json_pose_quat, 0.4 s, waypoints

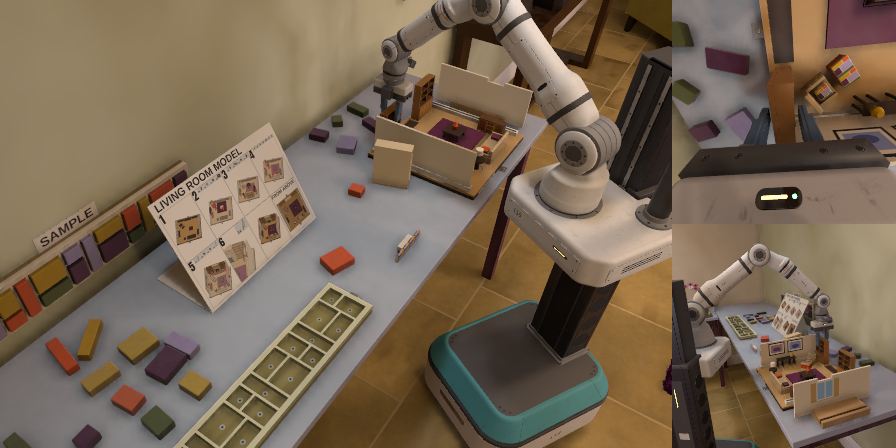R 225 -594 106, 0 0 -100, -48 87 0, 38. Base. Camera 1087 750 1102, -33 -66 -68, -90 44 1
{"arm": {"position": [0.225, -0.594, 0.106], "rotation": [0.001, -0.250, 0.968, -0.001], "gripper": 0.038}, "base": [0.000, 0.000, 0.000]}

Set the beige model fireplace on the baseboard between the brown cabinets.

{"arm": {"position": [0.224, -0.594, 0.113], "rotation": [0.002, -0.250, 0.968, -0.001]}}
